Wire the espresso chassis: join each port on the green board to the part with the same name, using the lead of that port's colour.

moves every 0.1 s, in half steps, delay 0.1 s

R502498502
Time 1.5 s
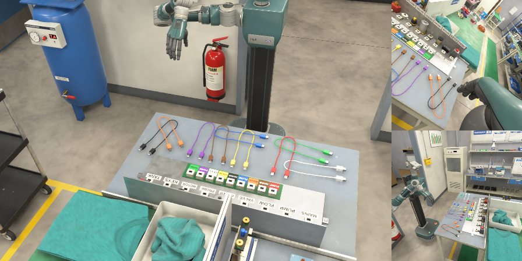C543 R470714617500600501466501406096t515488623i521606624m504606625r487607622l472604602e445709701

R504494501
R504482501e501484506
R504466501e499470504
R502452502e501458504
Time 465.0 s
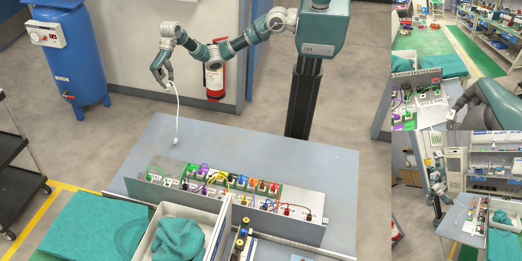C543 R460721552526586456414500449005t515532624i516560625m507545562r490543556l478542551e512736628

R566598424491542495500
R571588414492544496500
R575578409489548496500
R577568402487550497500
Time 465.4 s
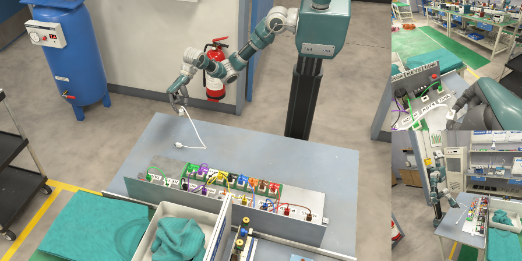C543 R471738537515583446403500474005t515532624i516560625m507545562r490543556l478542551e524749624

R576564400489552499500
R574566399489552499500
R570568400488552502500
R564578402491546502500e572512430
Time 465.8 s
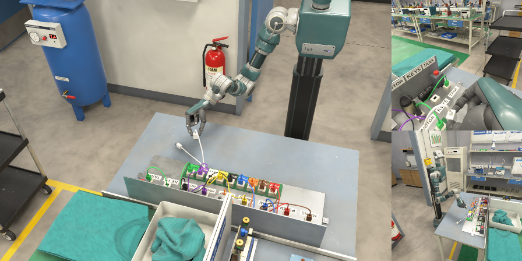C543 R486752516495578438400501510005t515532624i516560625m507545562r490543556l478542551e542759608

R556584411491538502500e533498452
R537588435494526502500e506494476
R524584457496514501500e497496490
R510564478e493498498
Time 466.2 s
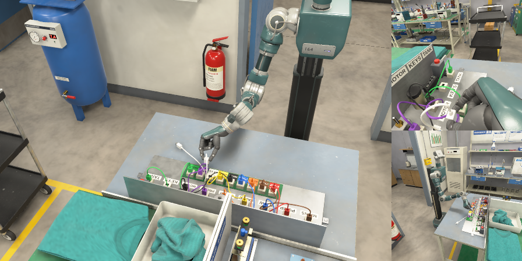C543 R495769499478575437405500533005t515532624i516560625m507545562r490543556l478542551e552760597

R505544491e496500501
R502522499
hold
hold
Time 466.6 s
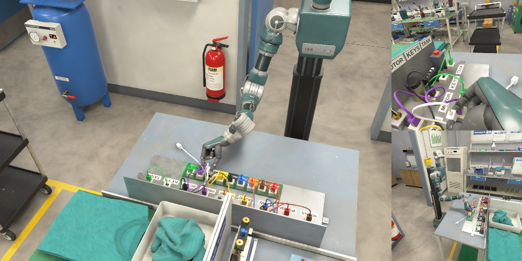C543 R496777497478574437406500534005t515532624i516560625m507545562r490543556l478542551e552760597

hold
hold
hold
R501496502
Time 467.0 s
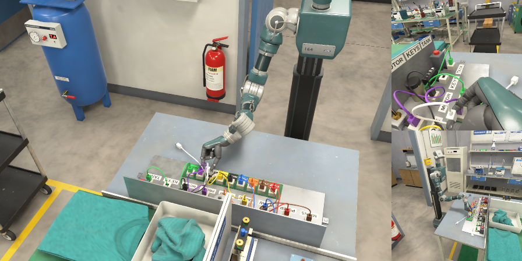C543 R496777497478574437406500534005t515532624i516560625m507545562r490543556l478542551e551760598

hold
hold
hold
R510500499t501514496i502485495
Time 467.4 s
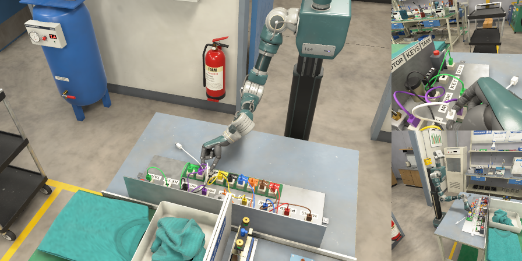C543 R496777497478574437406500534005t515532624i516560625m507545562r490543556l478542551e551760597

R517502499502498499500
R522508498
R520512499500498497500
R513514500e500500503
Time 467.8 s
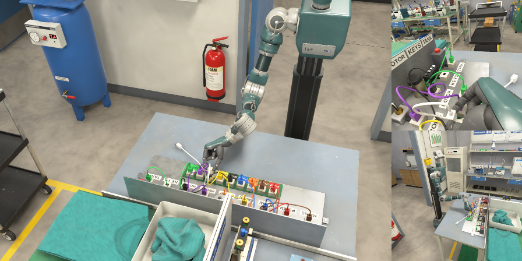C543 R499778497479575437406501533005t515532624i516560625m507545562r490543556l478542551e553761597

R506512501e488496505
R495508504e485496504
R490504506e487498503
R485500507
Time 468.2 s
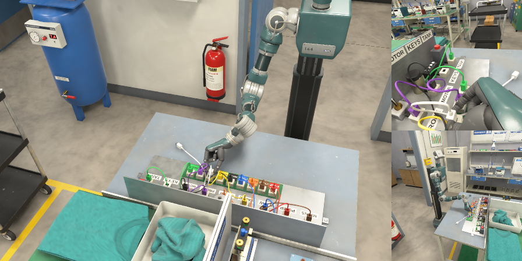C543 R499781497480575437405502533005t515532624i516560625m507545562r490543556l478542551e552761598

R485498507
R494498505
R506500501
R513498497
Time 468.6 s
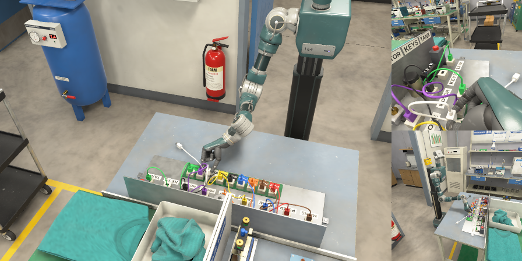C543 R496781498480575437405502532005t515532624i516560625m507545562r490543556l478542551e550760599

R512498498
R507500499
R503502500
R503504500
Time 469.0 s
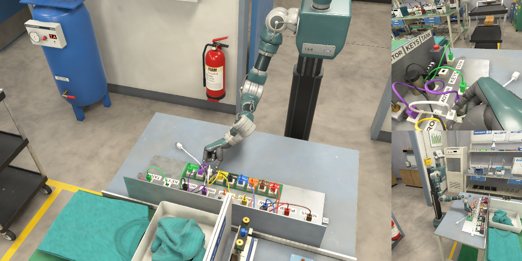C543 R498781497480575437405502532005t515532624i516560625m507545562r490543556l478542551e551761599

R503504500
R503508500
R501512502
hold
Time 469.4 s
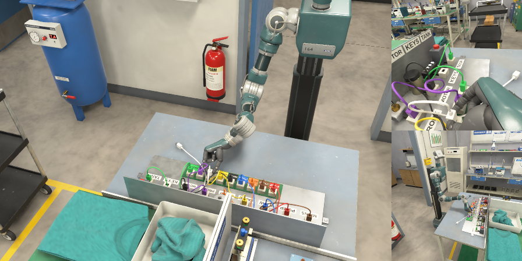C543 R498782497479575437405502533005t516532624i516560625m507545562r490543556l478542551e551761599

hold
hold
R504514502501500502500t502525490i505475489m500500501r500500501
R506522500503500503500t503536483i507465481
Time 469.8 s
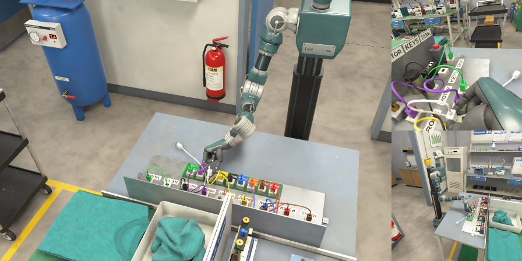C543 R498782497479575437405501533005t516532624i516559625m507545562r490543556l478542551e551761599

R506528500504500505500t504537482i508464480
R507528502t503536482i508463479r500500499
R507532502504500502500
R507534502504500502500t502536482
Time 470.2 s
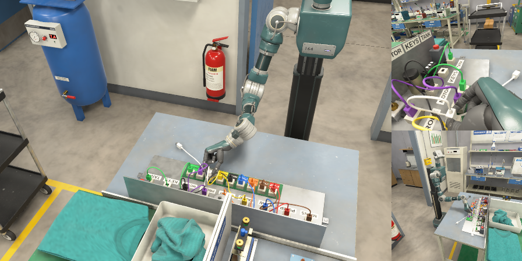C543 R498784497477574437406498533003t518534624i516560625m507545563r490543556l478542551e552761599

R506536500
R506538500504500499500
R505532503
hold
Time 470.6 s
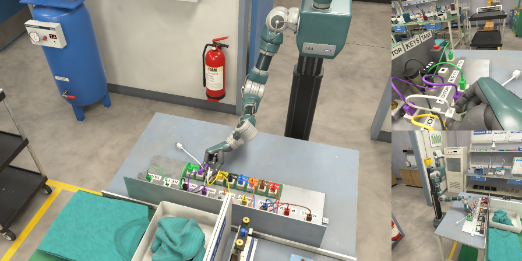C543 R498785497475573437405496532003t519534624i516560625m507545563r490543556l478542551e552761599

hold
hold
R504514502
R503502500
R502496499
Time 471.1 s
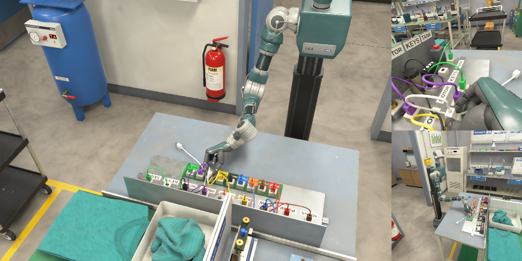C543 R498785498475574437405496532003t519534624i516560625m507545563r490543556l478542551e552761600

R503494500
R503494500
hold
hold
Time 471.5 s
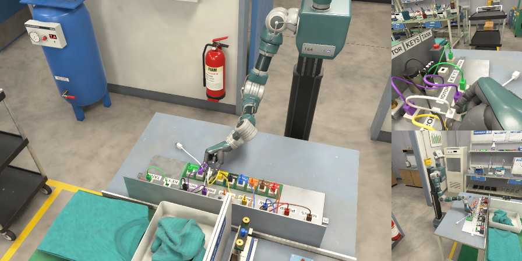C543 R498784497476575439405496532004t517534624i516560625m507545563r490543556l478542551e552761599

R504494502e493496501
R504492502
Rt504536482i508463479r500501500
hold
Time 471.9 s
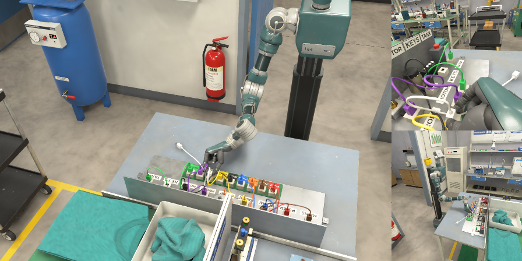C543 R498784497476575439406497533004t517534624i516560626m507545563r490543556l478542551e552761599

hold
R504498502
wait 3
Rt503523491i505476490
Rt501504499i501496499
Rt500499500i500501500
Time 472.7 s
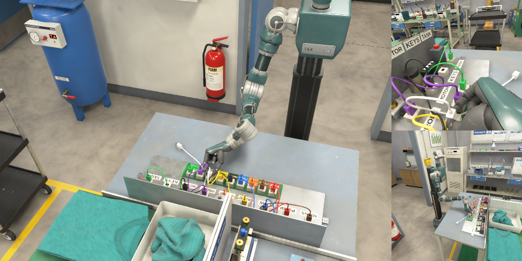C543 R498784497476575438406497533004t517534624i515560626m507545563r490543556l478542551e552761599

Rt500499500i500501500
R501498502t500498500i500501500
Rt500498500i500501500
Rt500494500i500505499m500499503r500498502l500499502
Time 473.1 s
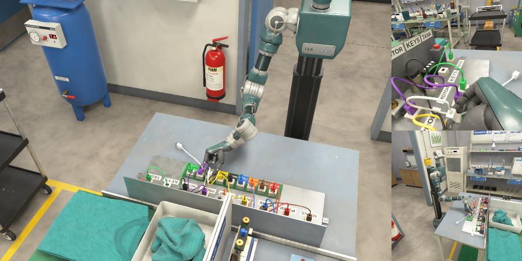C543 R498784497476575438405497532008t517531624i515564626m507545563r490543556l478542551e552761599

Rt499495500r500498504l500499503
Rm500499507r500498507l501498505
Ri500501500m500500505l500499503
R501494504t499499500m500500503l501498503
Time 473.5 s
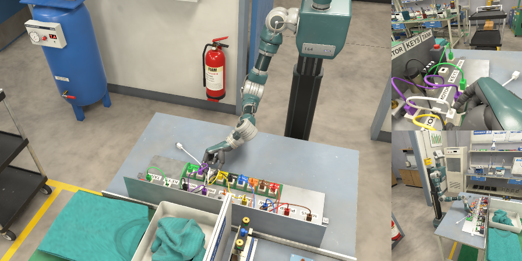C543 R498784497476575438405497532014t516526624i515568625m507544568r490541561l478540555e552761599

R502484512m500500502r500500502l501499503
R500472521m500500502r500500502l501499503
R490468537499500496500r500500502
R479468549502498493500m499500502
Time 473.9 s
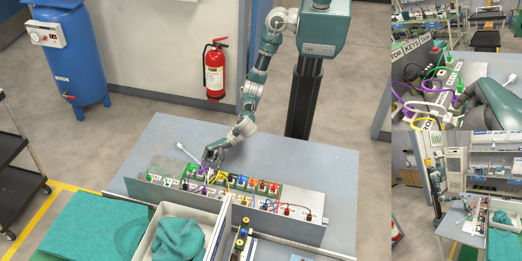C543 R498781500476575438405497532015t515526624i515568625m507544571r490541565l479539558e551761601

R471472553514490491500m499500502l500500501
R467478551529480491500t500496500i500504500m500500502e441482529
R462484548546468490500m500500502
R458488546558462491500
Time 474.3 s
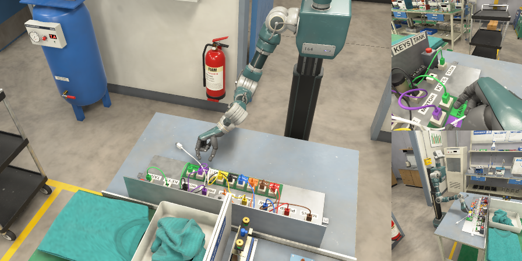C543 R492776511487584447403499524018t515524624i515570625m506544573r490541566l479539559e545760607

R459490545562458493500
R461494543564458496500
R461498543565458503500
R461502543565458509500
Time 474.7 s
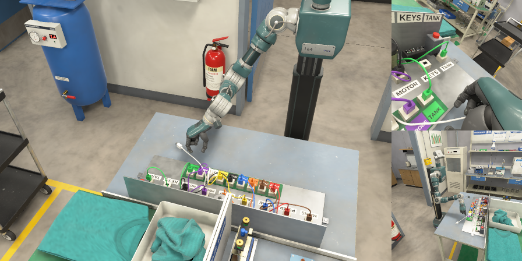C543 R483775521501599487400500494021t515522624i515572625m506543574r490541566l479539560e529751608

R463506544563458513500
R465508542561460517500
R465514542559460521500
R467518541557460525500
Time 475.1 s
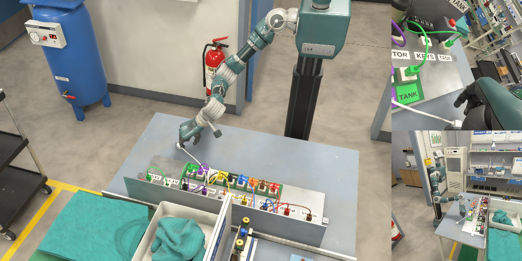C543 R474777533486593534407500462021t515522624i515572625m506543574r490541566l479539560e517741608

R468524543556460529500
R472526542548464530500
R477530535535472523500e484486524
R484526524521482516500
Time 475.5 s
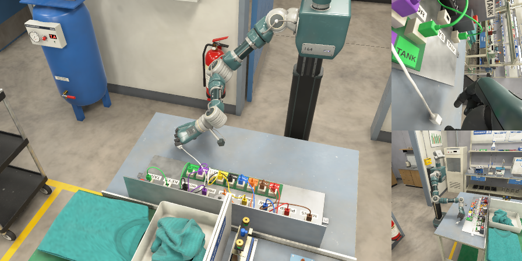C543 R467781541461574555419500442021t515522624i515572625m506543574r490541566l479539560e514738611

R490522513
R498516507
hold
hold
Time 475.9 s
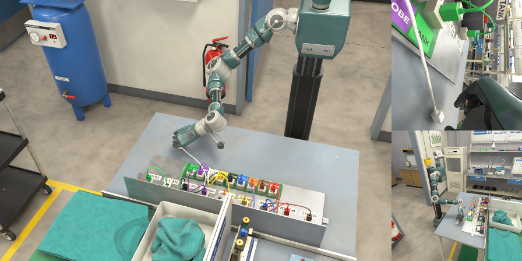C543 R464785543455569557422500437021t515522624i515572625m506543574r490541566l479539560e513738613

hold
R504504505499496498500
R505512506500494497500t500501500i500498500
R504522505t500504500i500496500m500500499
R504526502t500501500i500499500m500500499
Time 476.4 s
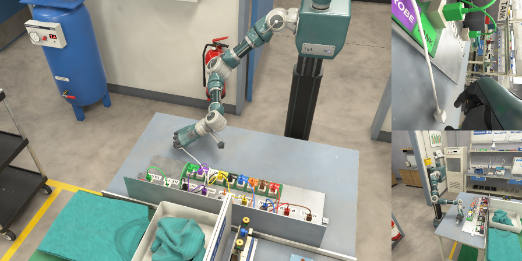C543 R465787544454569556423501436021t515522624i515572625m506543574r490541566l479539560e513738615

R504524499t500504500i500496499
R503516500t500501500i500499500m500500501
R501510502t500502500i500496500m500500501
Rt500500501i499500500
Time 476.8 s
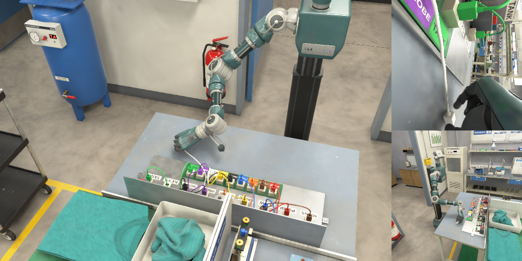C543 R465792544454569556424501435016t515525624i516568625m506543574r490541566l479539560e514739614

Rt500503499i500497499
R503500500t500501500i500498500
Rt500505500i500497500
Rt500503501
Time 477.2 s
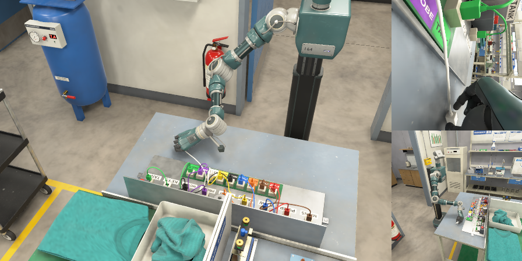C543 R465792544454569556424501435012t516527624i515566625m506543574r490541566l479539560e515739614

Rt500504500i500496500
Rt500504500
Rt499505500i500496500
Ri500496500
